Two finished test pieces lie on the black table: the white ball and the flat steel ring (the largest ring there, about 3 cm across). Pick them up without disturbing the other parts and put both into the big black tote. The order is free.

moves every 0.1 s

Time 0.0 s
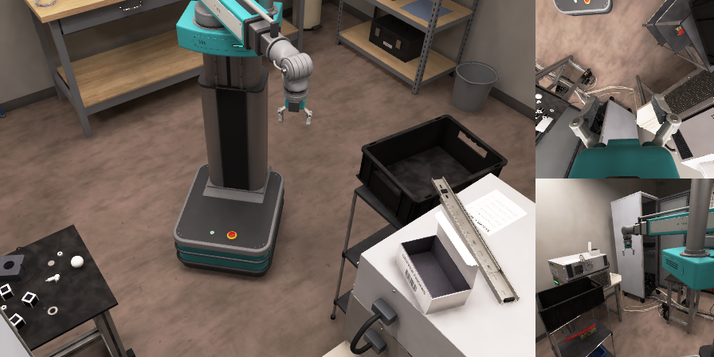C545 R522745555499600499598500483070e511696577

R500500500500500500494
R495500499
R486500496500501500500
R475500493500502500500
R466500490500502500500
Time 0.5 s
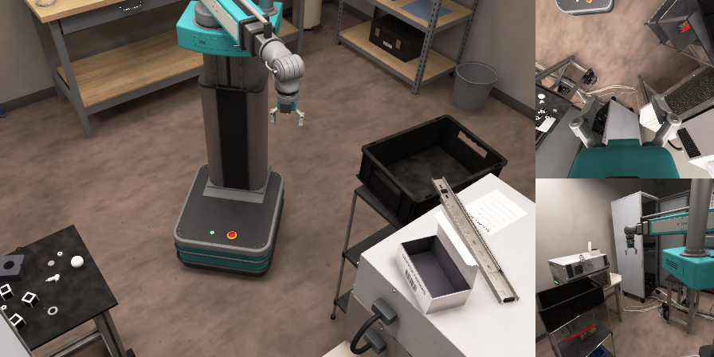C545 R514745552500600500598500481070e506696576

R459500488500503500500
R453500486500503500500
R450500485500503501500
R450500485500503501500
R451500485499503500500
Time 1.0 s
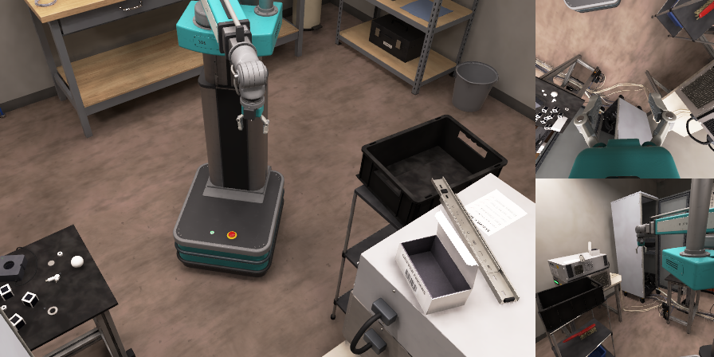C545 R488745545500600500597500475064e485696570

R450500485499503500500
R450500486500503501500
R450500485500503501500
R450500485500503501500
R450500485500503501500
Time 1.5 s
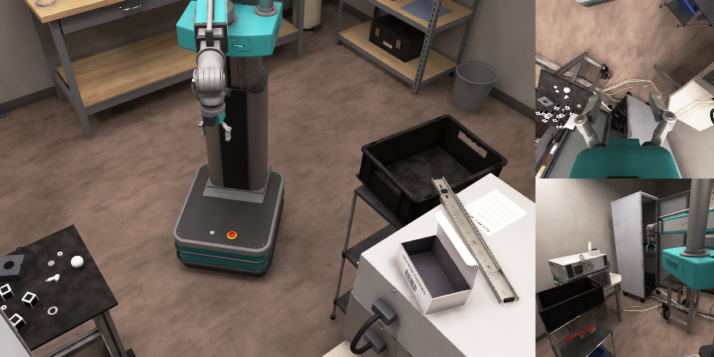C545 R461745537500600500595500470064e462696563

R450500485500504501500
R450500485500504501500
R450500485500503501500
R450500485500503501500
R450500484500503500500
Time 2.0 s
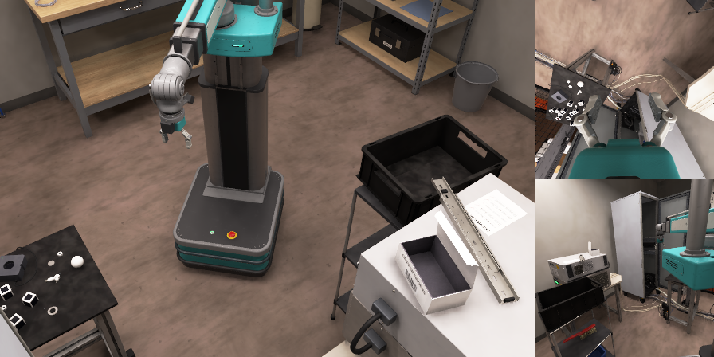C545 R433745529500600500593500463064e440696555

R450500484500503500500
R449500485500503501500
R450500485500503501500
R450500485500503501500
R450500485500504501500
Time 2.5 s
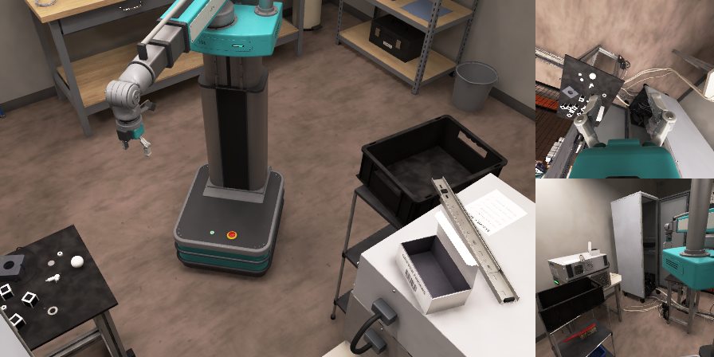C545 R405745521500600500591500458064e416696546

R450500485499504500500
R450500485499503500500
R450500485500503501500
R451500485500503501500
R451500486500503500500
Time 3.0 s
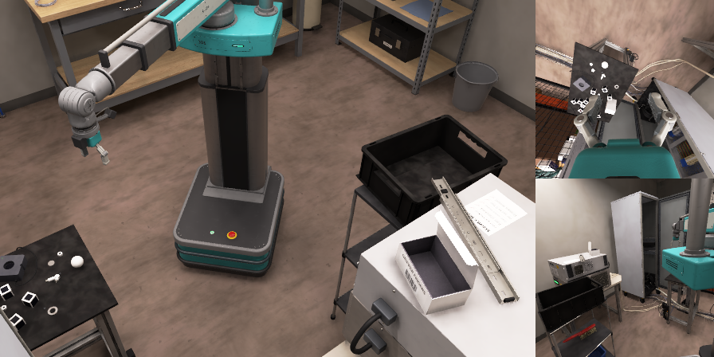C545 R378745513500600500588500453064e391696537

R450500486500503500500
R450500485500503501500
R451500485500503501500
R455500487500503500500
R462500489500503500500
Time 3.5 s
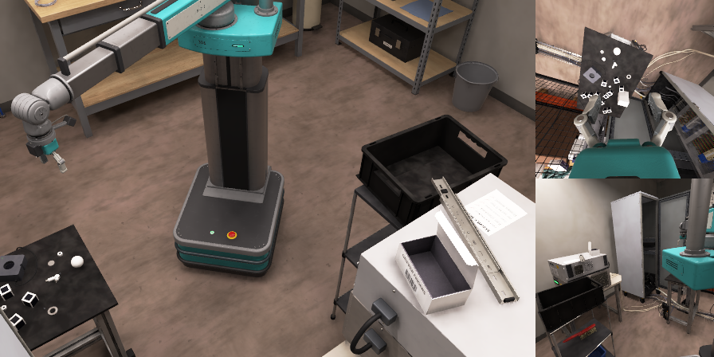C545 R351745506501600500585499447064e367696528

R471500492
R479500494500501501500
R488500496
R495500499
hold
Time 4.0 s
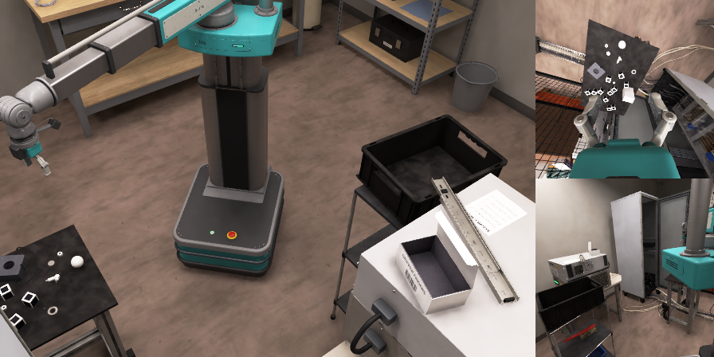C545 R343745504500600500584500446064e358696524

hold
hold
R500501500
R500503500
R500506500e500507500
R500510500e500510500
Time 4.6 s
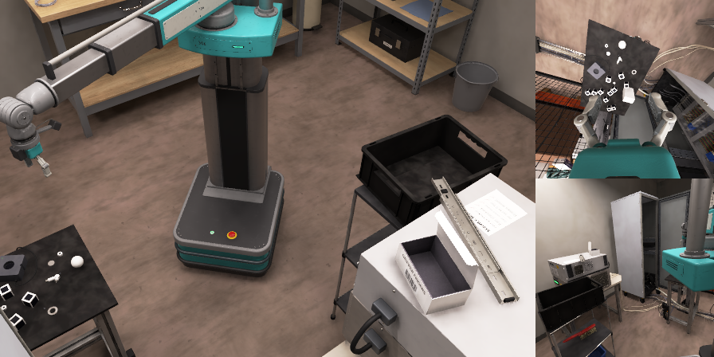C545 R343746504500600500584500446064e358697525

R500514500e500514500
R500517500e500517500
R500520500e500519500
R500522500e500521500
R500525500e500522500
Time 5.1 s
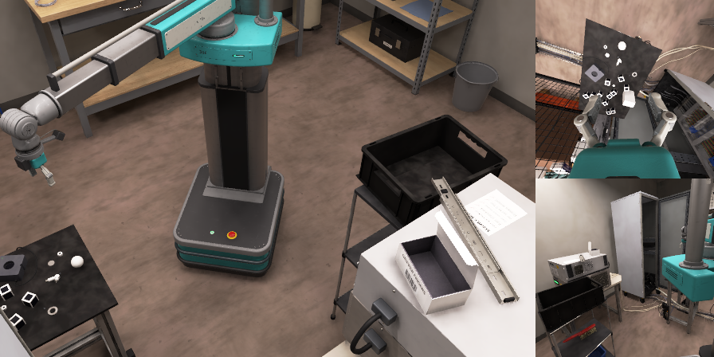C545 R343756504500600500584500446064e358707525

R500528500e500522500
R500528500e500522500
R500528500e500522500
R500528500e500522500
R500528500e500522500
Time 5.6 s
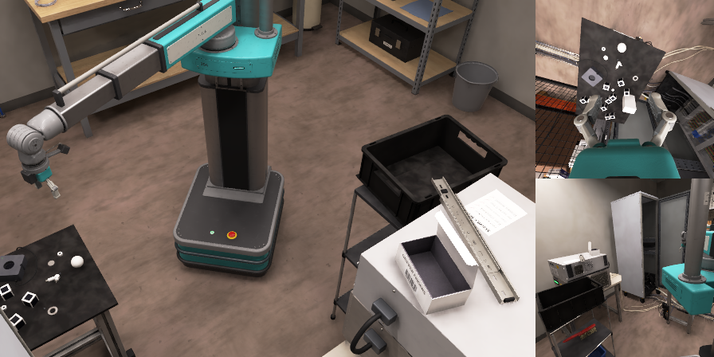C545 R343768503500600500584500446064e358719524

R500529500e500522500
R500529501e500522500
R500528501e500522500
R500528500e500522500
R500529500e500522499
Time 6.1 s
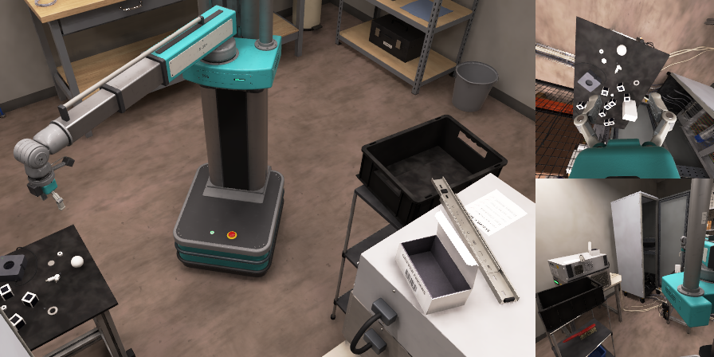C545 R343781504500600500584500446064e358732525

R500529500e500522500
R500528500e500522500
R500528500e500522500
R500528500e500522500
R500529500e500522500
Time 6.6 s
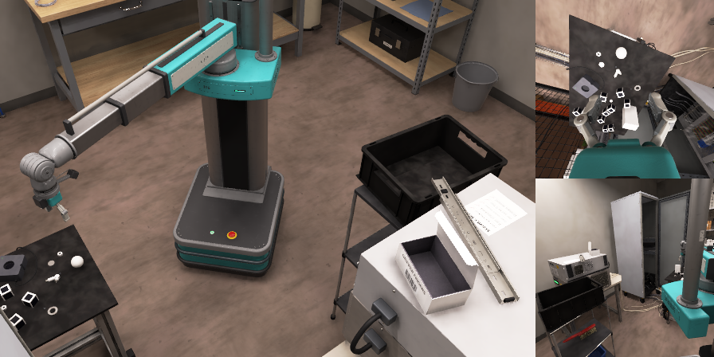C545 R343793504500600500584500446064e358744525

R500529500e500522500
R500529500e500522500
R500529500e500522500
R500529500e500522500
R500529500e500522500
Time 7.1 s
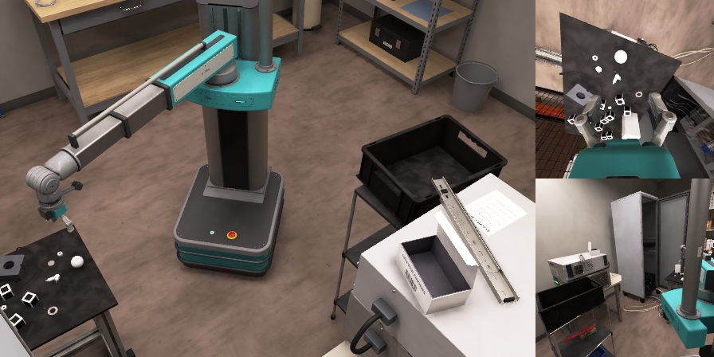C545 R343806503500600500584500446064e358757524

R500528500e500522500
R500527501e500522500
R500528501e500522500
R500528500e500522500
R500528500e500522499
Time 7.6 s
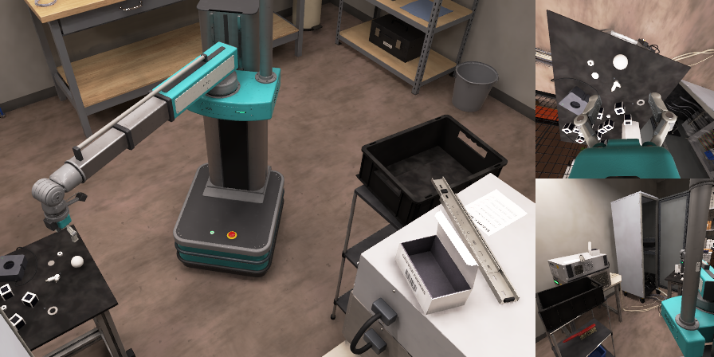C545 R343818504500600500584500446064e358769525

R500528500e500522500
R500528500e500522500
R500528500e500522500
R500528500e500522500
R500527500e500522500
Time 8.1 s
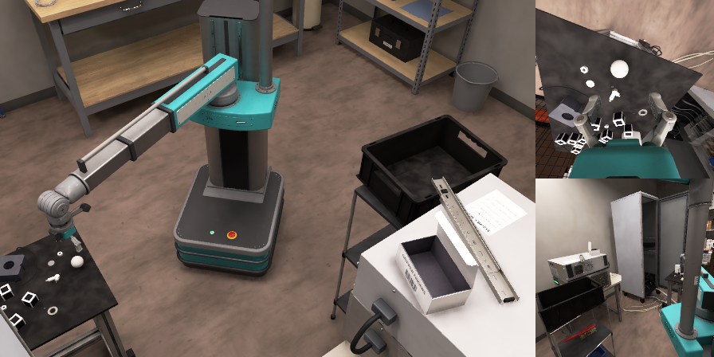C545 R343831504500600500584500446064e358782525

R500524500e500522500
R500521500e500521500
R500516500e500516500
R500510500e500510500
R500505500e500505500
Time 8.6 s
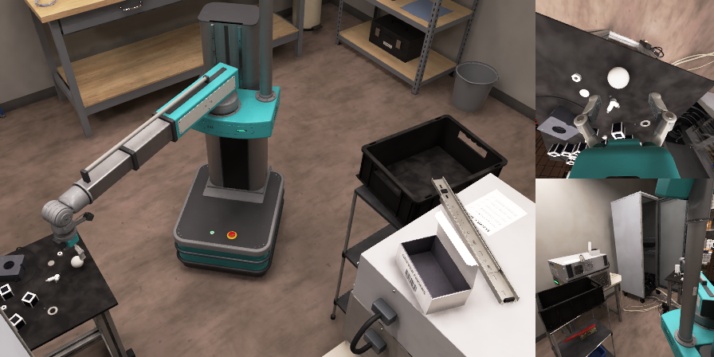C545 R343841503500600500584500446064e358792524

hold
hold
R497500504500501500500
R494500507500502500500
R495500506
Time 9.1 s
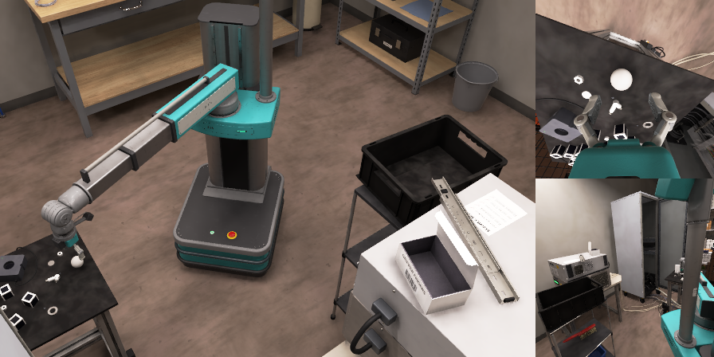C545 R342841505500600500583500445064e357792526

hold
hold
hold
R500505500e500505499
R500513500e500513499
R500521499e500519499
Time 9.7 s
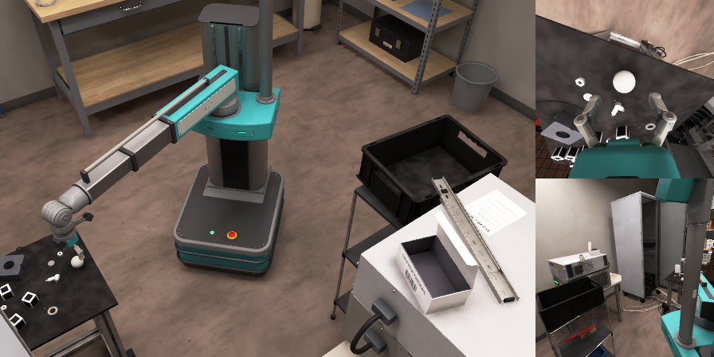C545 R341844506500600500583500445064e356795526

R500525500e500522499
R500525500e500522500
R500521500e500522500
R500514500e500514500
hold
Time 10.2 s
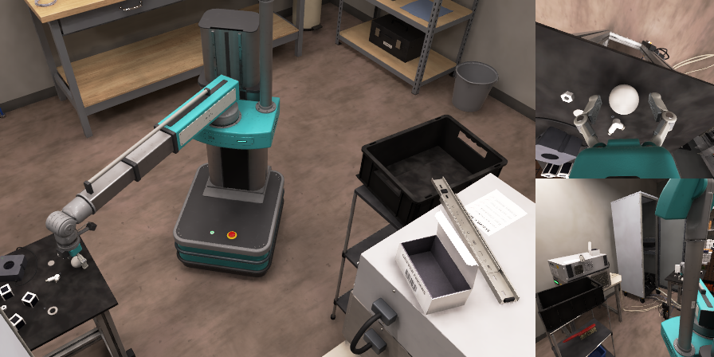C545 R341855505500600500583500445064e356806526

hold
hold
hold
R500500500500500500468
hold
hold
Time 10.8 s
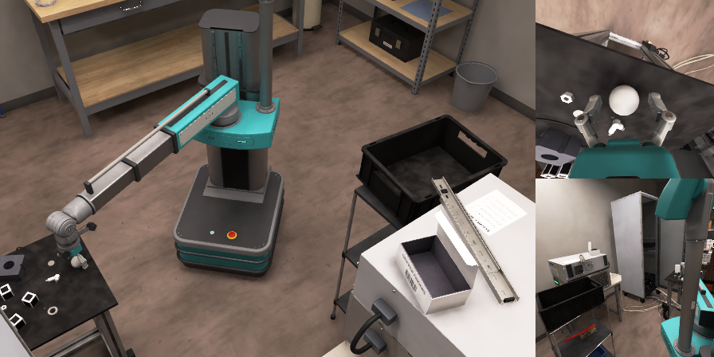C545 R341855505500600500583500445061e356806526

hold
hold
hold
hold
hold
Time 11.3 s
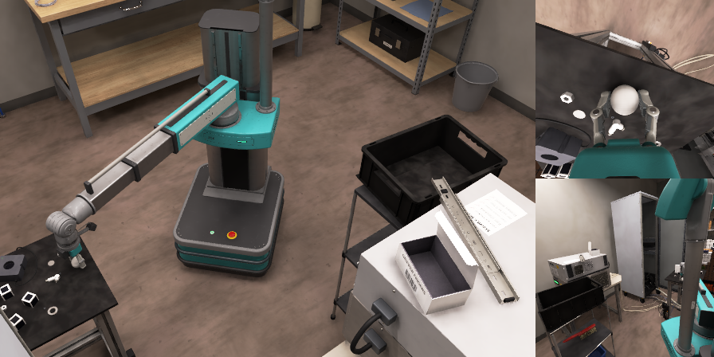C545 R341855505500600500583500445036e356806526

R500500500500500500492
hold
hold
R500500500500500500507
hold
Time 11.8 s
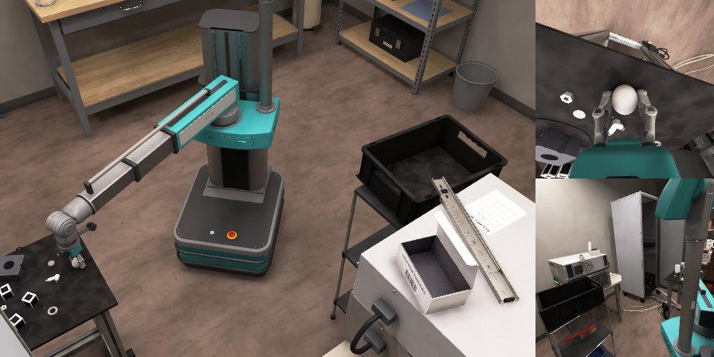C545 R341855505500600500583500445033e356806526

hold
hold
hold
R500499500
R500497500
R500493500e500493500
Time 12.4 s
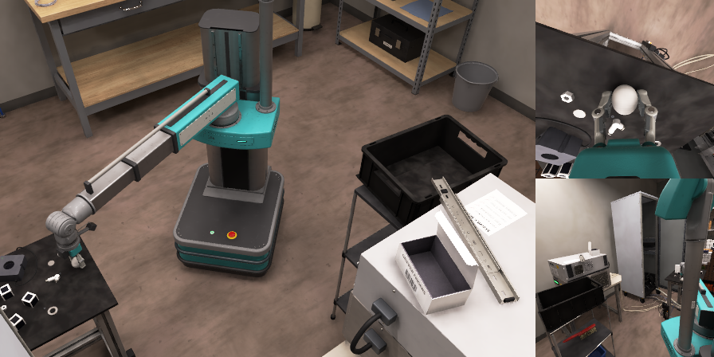C545 R341854505500600500583500445033e356806526

R501488500e500489500
R501484500e500485500
R500481501e500482500
R499478501e499480500
R500475500e499478500
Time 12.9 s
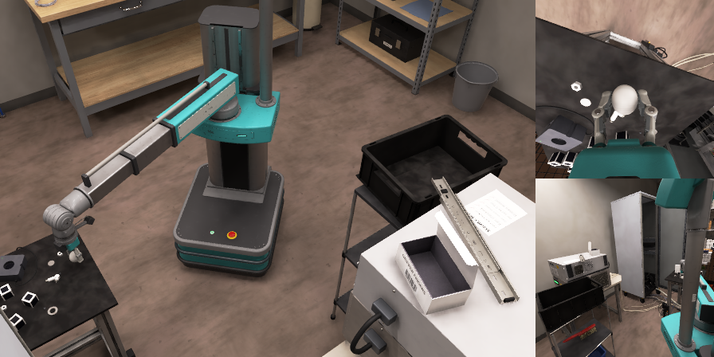C545 R341846506500600500583500445033e356797526

R500472500e500478499
R500471500e500478500
R500472500e500478500
R500471500e500478500
R500472500e500478500
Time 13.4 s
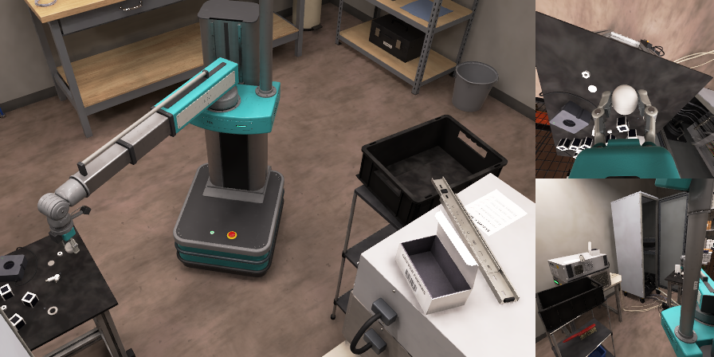C545 R342833505500600500583500445033e356784526

R500470500e500478500
R500471500e500478500
R500471500e500478500
R500471500e500478500
R500470500e500478500
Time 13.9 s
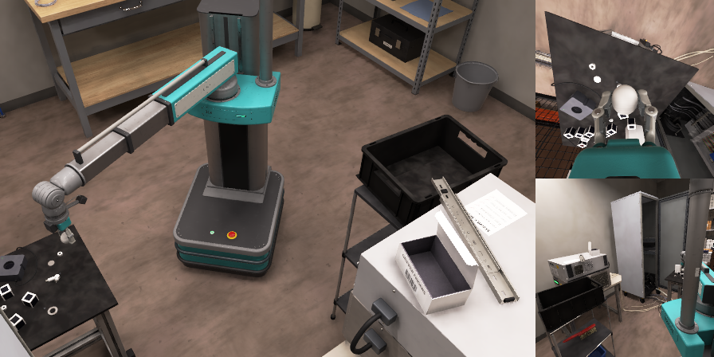C545 R341821505500600500583500445033e356772526

R500472500e500478500
R500472500e500478500
R500472500e500478500
R500472500e500478500
R500472500e500478500
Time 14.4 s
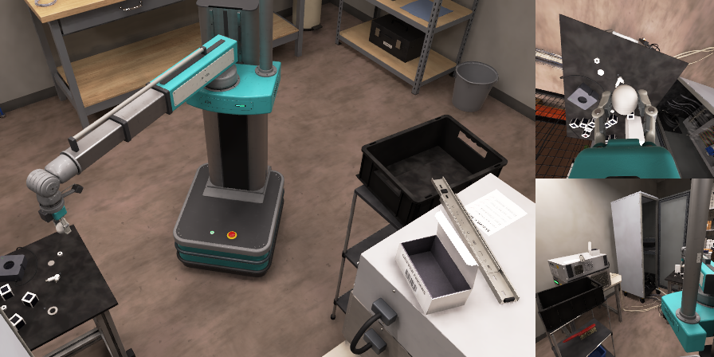C545 R341808505500600500583500445033e356759526

R500470500e500478500
R500471500e500478500
R500472501e500478500
R500471501e500478500
R500471500e500478500
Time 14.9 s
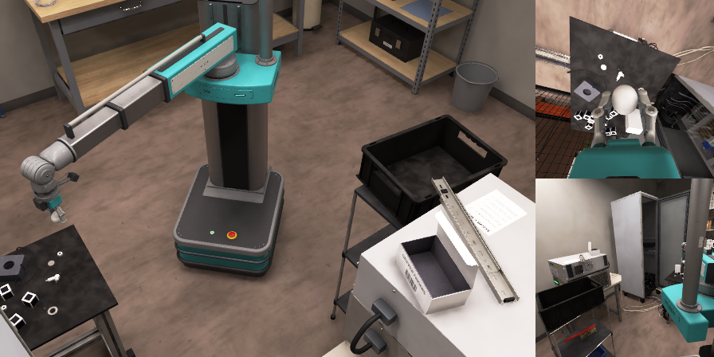C545 R341796506500600500583500445033e356747526

R500471500e500478499
R501472500e500478500
R500472500e500478500
R500471500e500478500
R500473500e500478500
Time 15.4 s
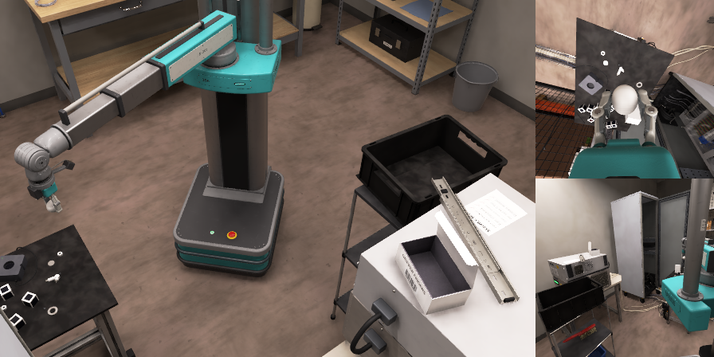C545 R341783505500600500583500445033e356734526

R500475500e500478500
R500480500e500480500
R500486500e500486500
R500492500e500492500
hold
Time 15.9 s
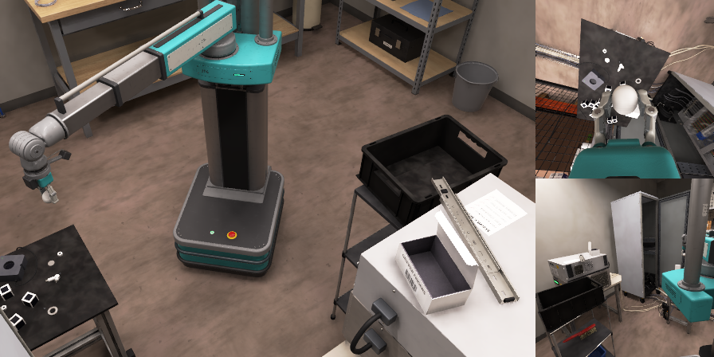C545 R342774505500600500583500445033e356725526

hold
hold
hold
R509500502500498500500
R520500504500497500500
R532499507500496500500
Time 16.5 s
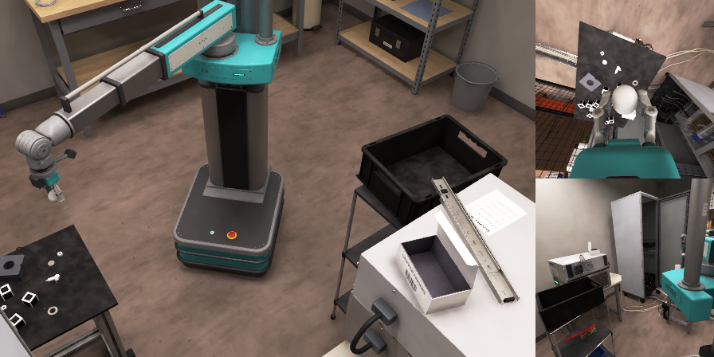C545 R347774506500600500585500447033e360725527

R540499509500494500500
R547500510500492500500
R551500511500492499500
R554500511500492499500
R554499511500492500500
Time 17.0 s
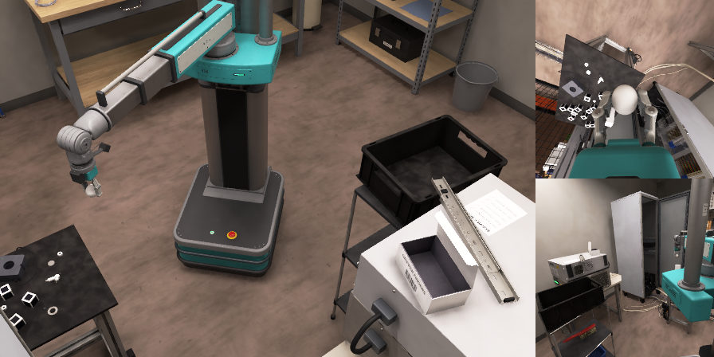C545 R375774512500600500592500460033e384725534

R553499511500492500500
R553500511500492499500
R553500511500491499500
R553500511500491500500
R553499511500492500500
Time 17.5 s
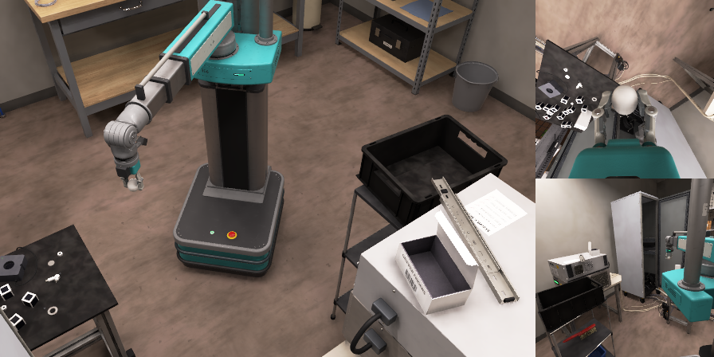C545 R404774518499600500597501476033e410725541

R554499510500492499500
R554500510500492499500
R553500511500492499500
R553500511500492499500
R553499511500492500500
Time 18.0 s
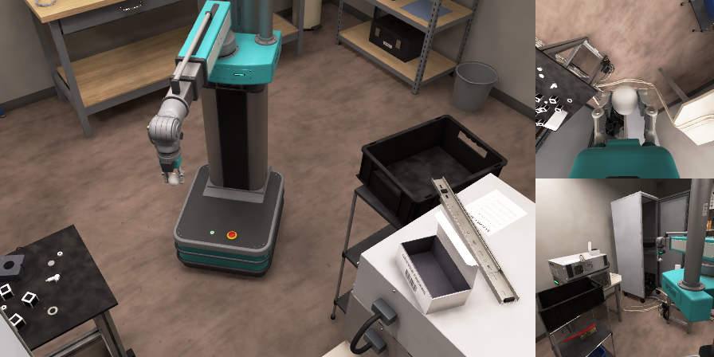C545 R434774523500600500600500491033e435725548

R553500511500492500500
R553500511500491499500
R553500511500491499500
R553499510500492499500
R553499510500492499500
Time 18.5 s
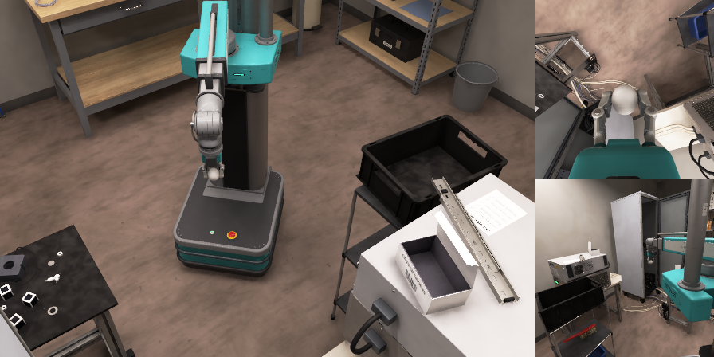C545 R463774529500600500600500507033e460725554

R553500511500492500500
R553500511500492500500
R554500511500492499500
R553500510501492499500
R553500510501492499500
